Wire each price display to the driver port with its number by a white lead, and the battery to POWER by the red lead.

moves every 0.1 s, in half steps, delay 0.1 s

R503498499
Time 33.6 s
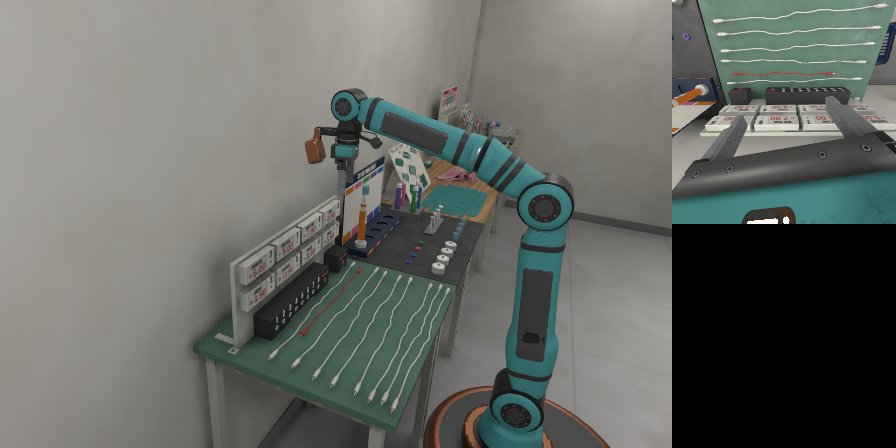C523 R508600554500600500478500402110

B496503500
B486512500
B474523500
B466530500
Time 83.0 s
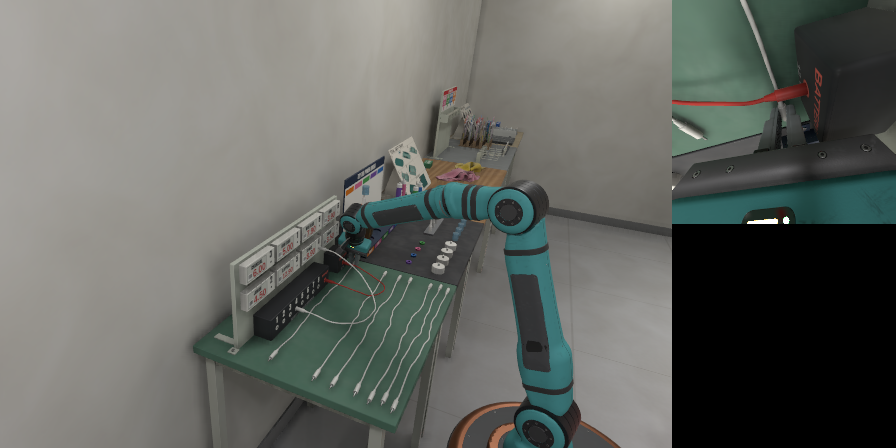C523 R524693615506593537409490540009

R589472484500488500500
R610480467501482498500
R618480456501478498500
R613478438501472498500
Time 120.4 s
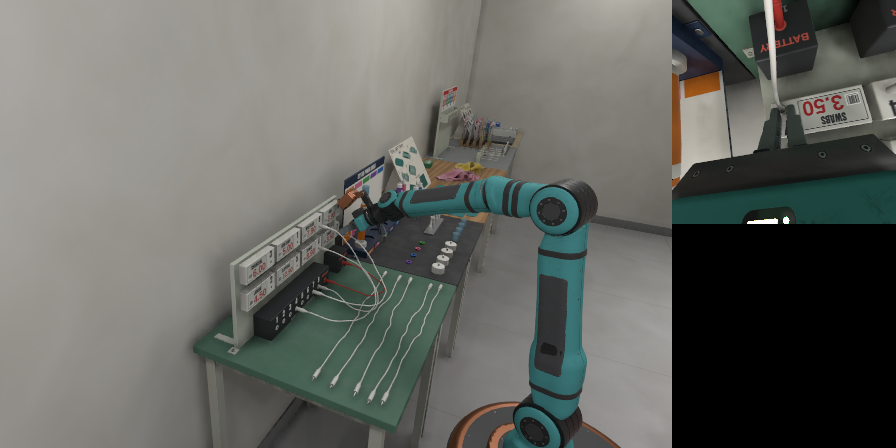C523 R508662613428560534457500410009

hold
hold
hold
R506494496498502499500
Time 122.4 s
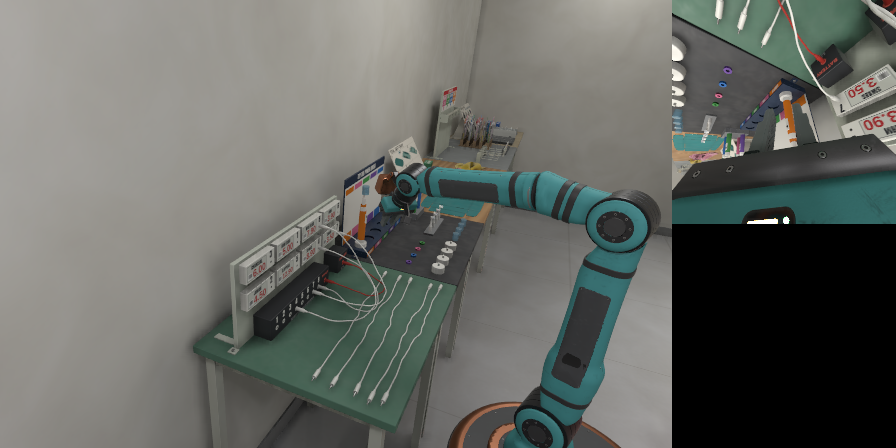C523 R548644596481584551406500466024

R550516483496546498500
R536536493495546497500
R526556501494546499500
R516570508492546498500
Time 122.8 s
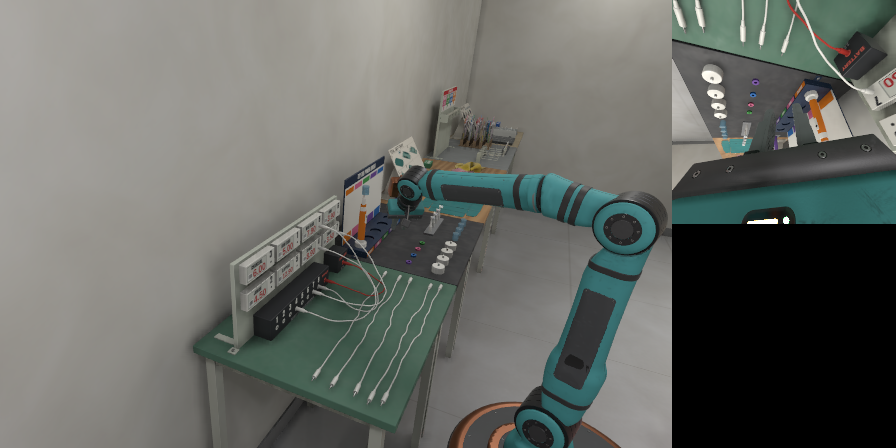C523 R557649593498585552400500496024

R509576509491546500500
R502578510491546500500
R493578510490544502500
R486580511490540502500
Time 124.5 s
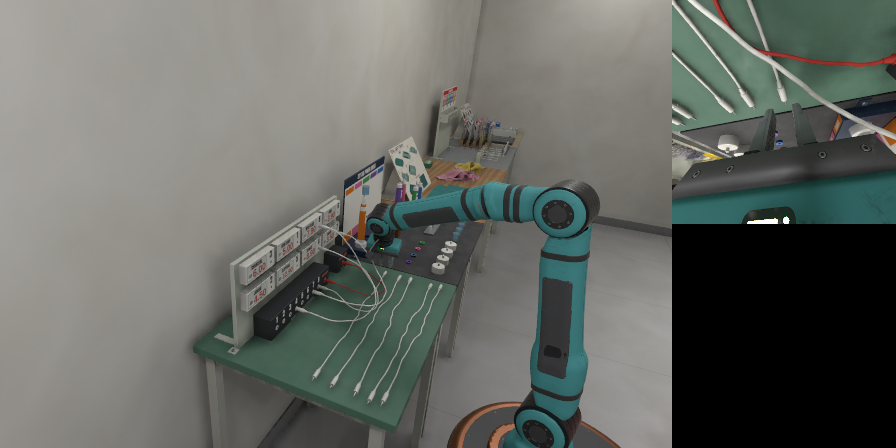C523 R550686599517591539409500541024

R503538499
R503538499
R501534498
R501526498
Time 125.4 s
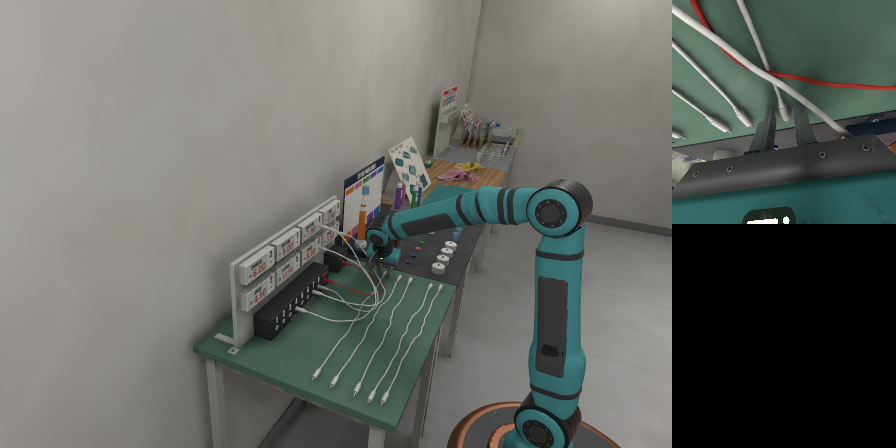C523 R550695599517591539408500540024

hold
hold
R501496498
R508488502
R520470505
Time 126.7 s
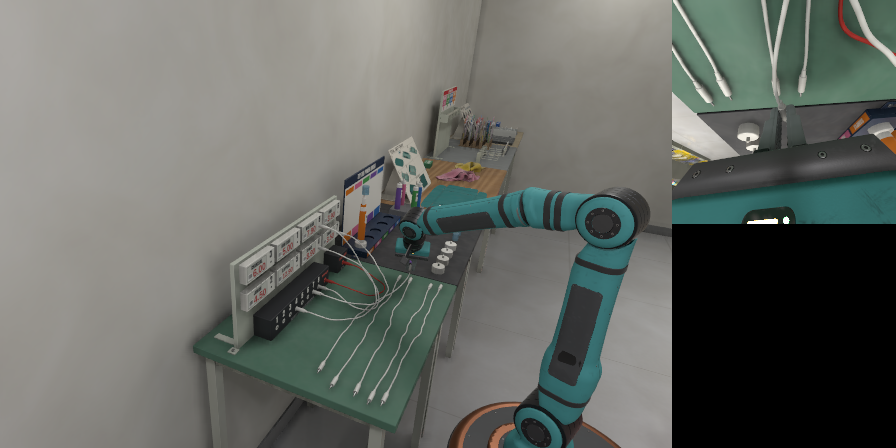C523 R573682588507590542401500516009

R553438395500460500500
R548438397500460500500
R532438411498458499500
R509438438498456499500
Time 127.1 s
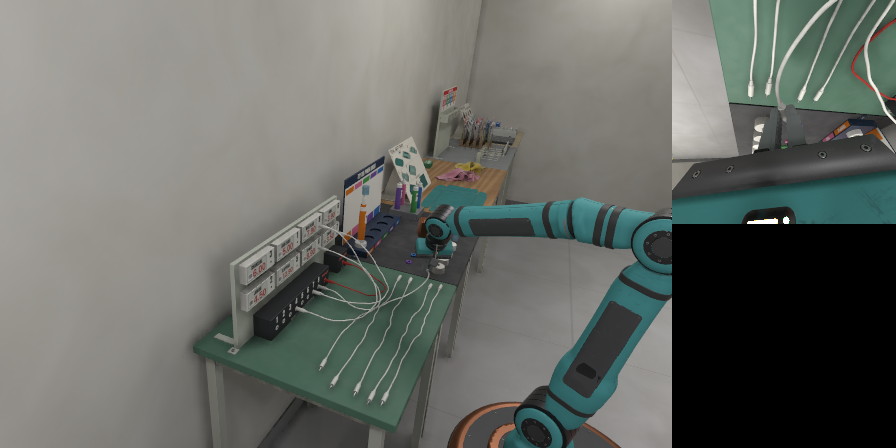C523 R582672570496590543400500492009

R476442476498454499500
R442446515500454500500
R417452545500456500500
R402458564500458500500
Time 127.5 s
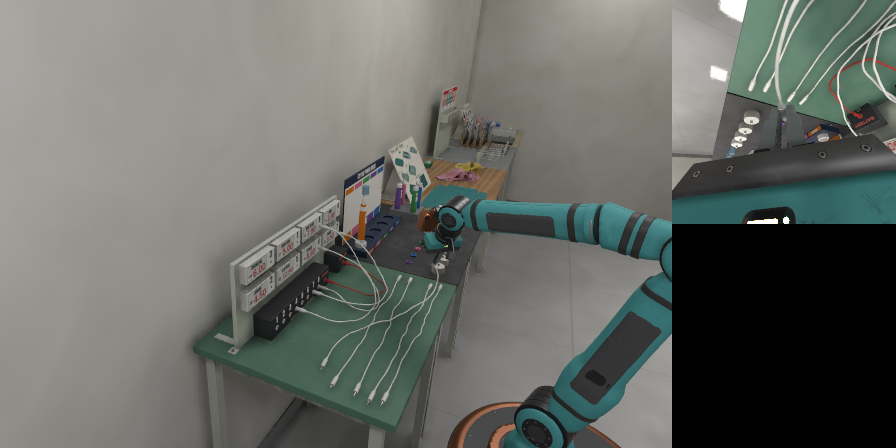C523 R577662567486591540406501465009

R396460571500460500500
R395460574499460502500
R396458575501460503500
R396458575501460503500
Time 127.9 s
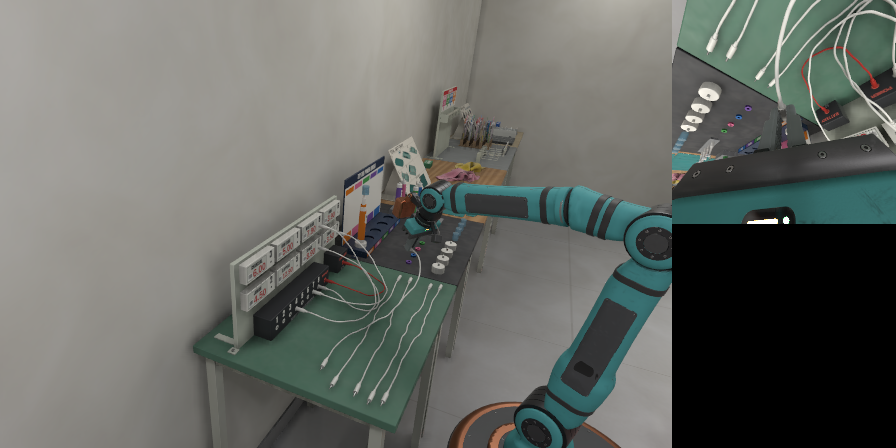C523 R559655579477591535417501444009

R396460575501460503500
R396460573500460500500
R397460573500462500500
R399460570502462501500
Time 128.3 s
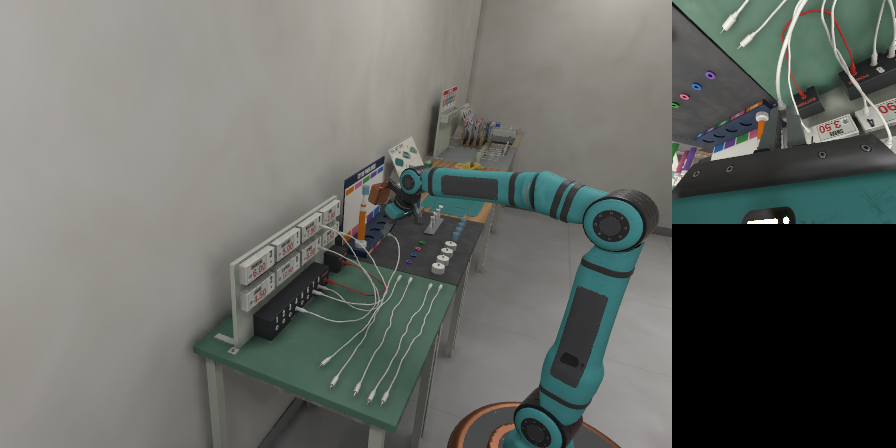C523 R541648592469591528433501425009

R405464566501464503500
R412468561501466503500
R421476551499472502500
R430484540500480500500
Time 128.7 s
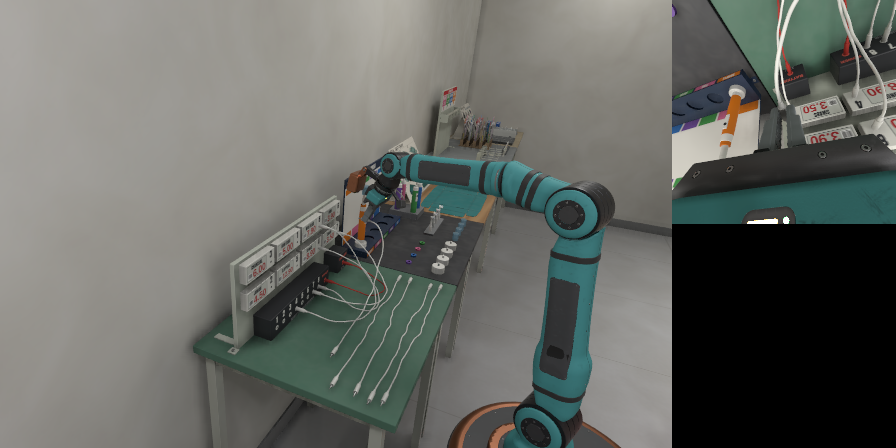C523 R525643604464591521451501413009

R442492530500488500500
R453498520
R467500513501498503500
hold
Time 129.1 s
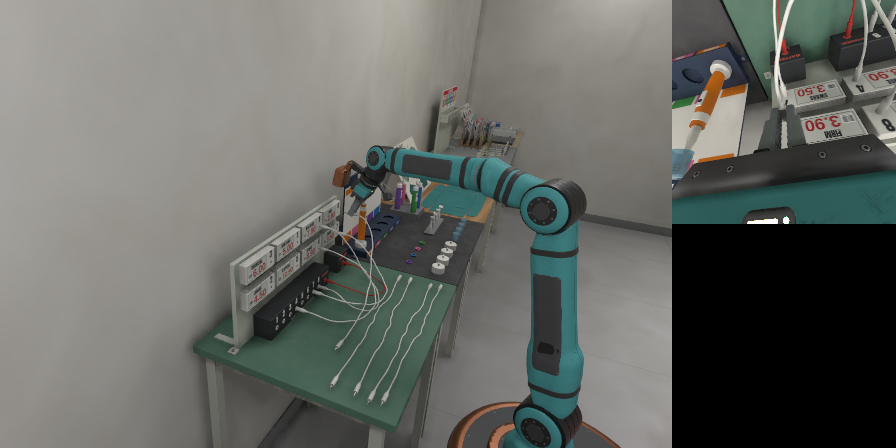C523 R515642610463591518457500410009

hold
R501496498
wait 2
R497500501
R492500503499500497500
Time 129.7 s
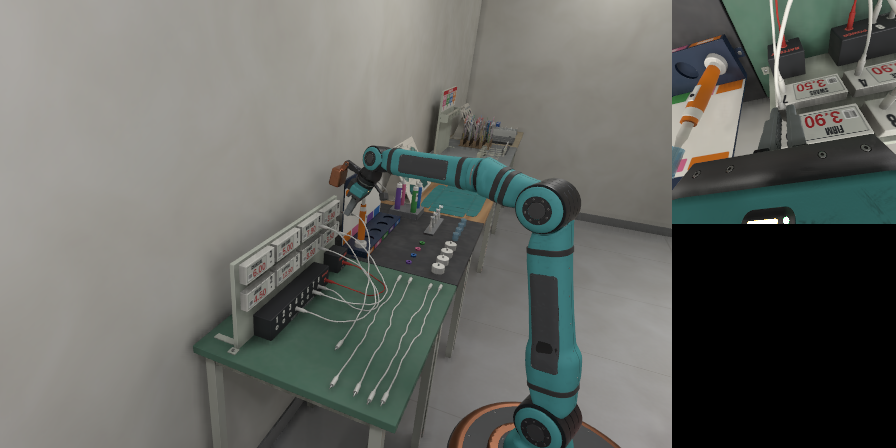C523 R513642611462590518457500410009

R489500504
R489498504
R488496503
R484496506
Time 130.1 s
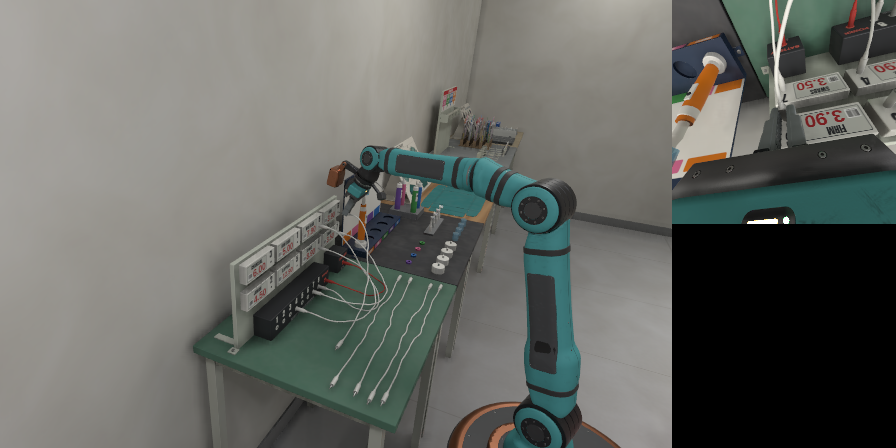C523 R511643612463591518457500410009

R479498508
R475498511
R475498511
R473498511
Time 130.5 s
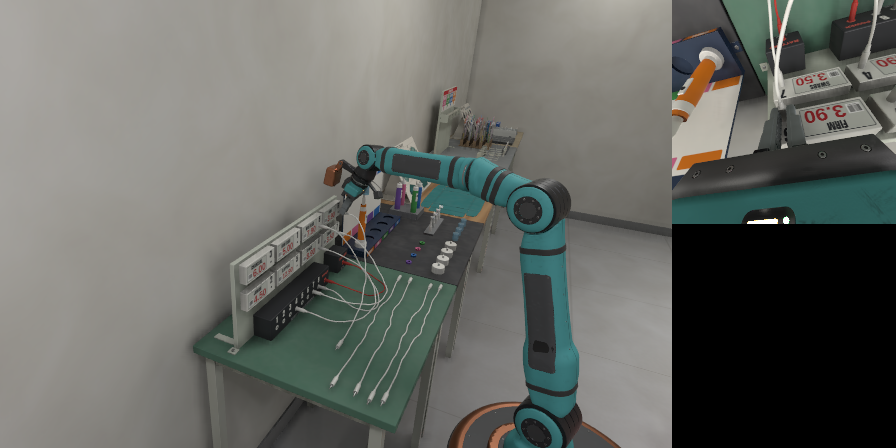C523 R508642613464592517457500410009

R478498510503502504500
hold
R495502502
R504502497
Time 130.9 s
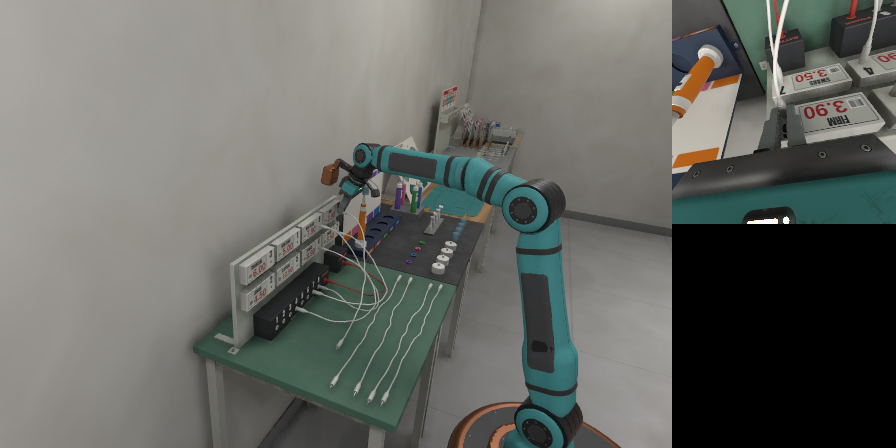C523 R507642614465592517457500410009

R506502496
hold
hold
hold
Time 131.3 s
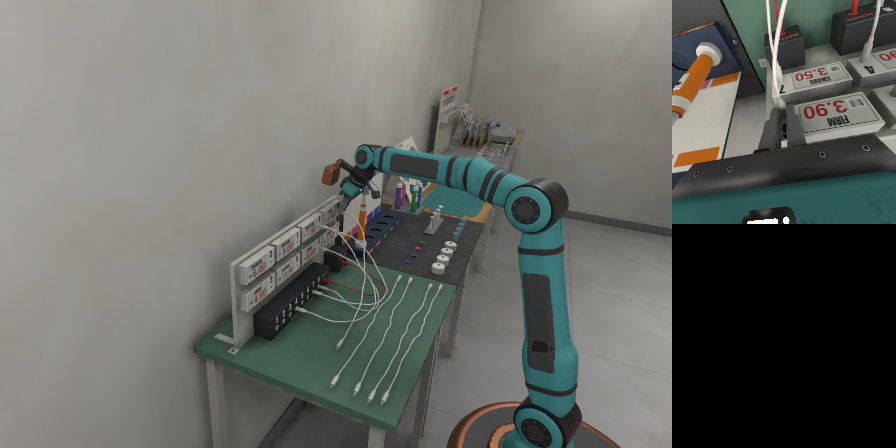C523 R507642614462591519457501410009

R504502497498500499515
hold
hold
hold
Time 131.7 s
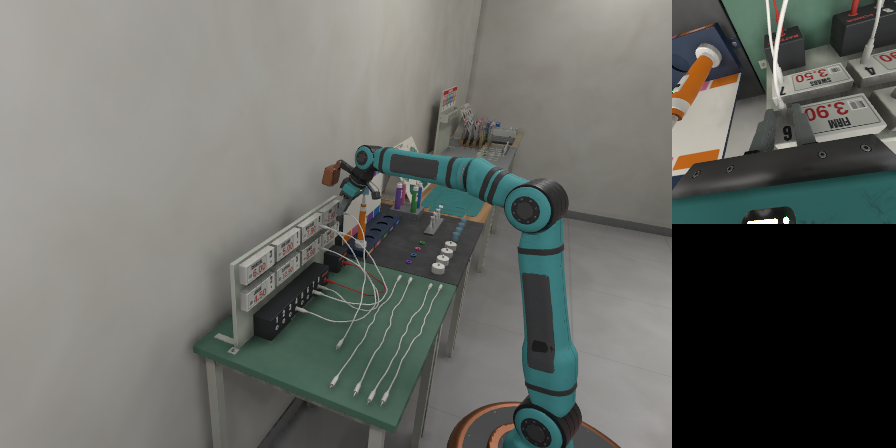C523 R507643614462591518457500410024

R511490492502498501500
R527482484502494501500
R547470471503486504500
R565460455502480505500
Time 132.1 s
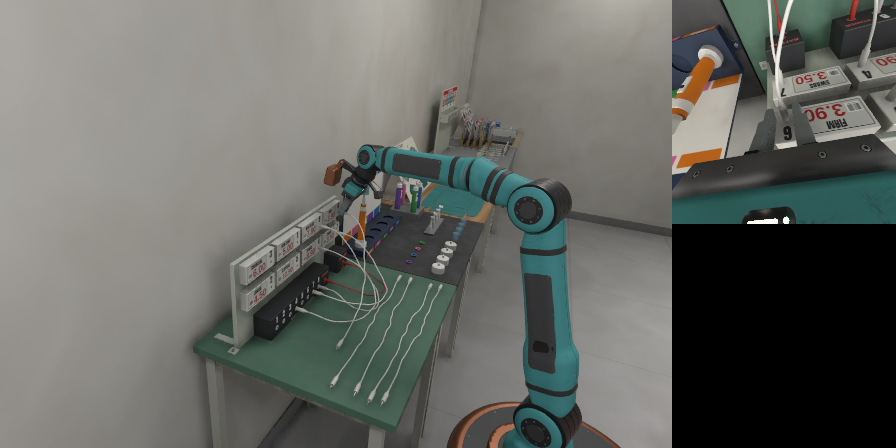C523 R511641612461591518460501408024

R571458434501474507500
R570460411501468507500
R560466391503462508500
R546476378502458510500
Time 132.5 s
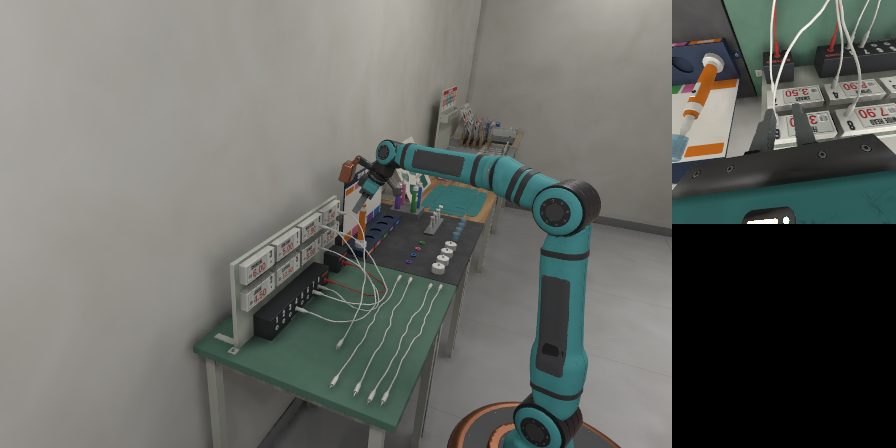C523 R522634598455588511477500403024

R534482370502458510500
R524486368499456511500
R521488364498456510500
R520490363498456510500
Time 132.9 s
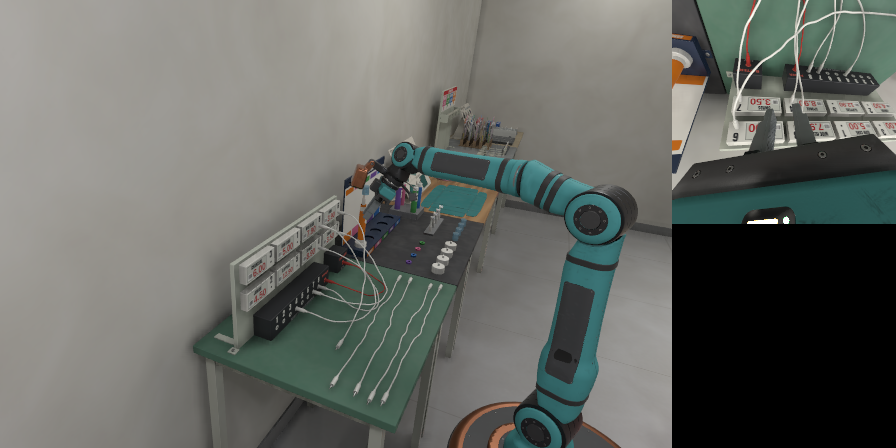C523 R527632576448585499502501400024

R518492363498456510500
R513496363498456510500
R507506366496456509500
R498516371495456511500
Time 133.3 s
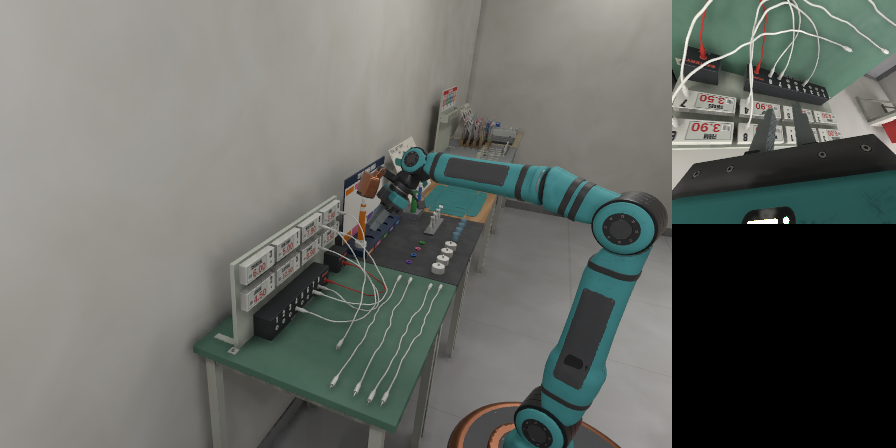C523 R529632553445582485528501404024

R487532377493456510500
R476544381493456510500
R466556387494456508500
R460562391494456508500
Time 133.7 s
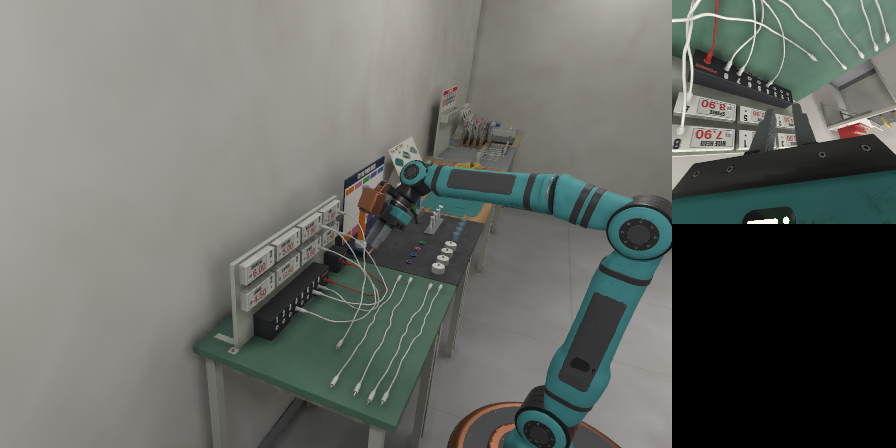C523 R527637534446579470549501413024

R457568394492456507500
R456570396490456507500
R456570396490456507500
R456572396490456507500
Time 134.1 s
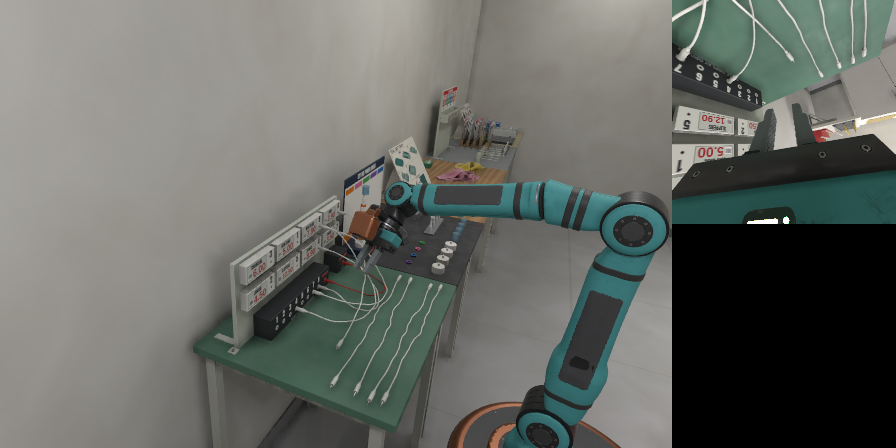C523 R518651514454575452572500431024

R457574403490456507500
R459580413490456507500
R466586436491462505500
R478592463492470503500
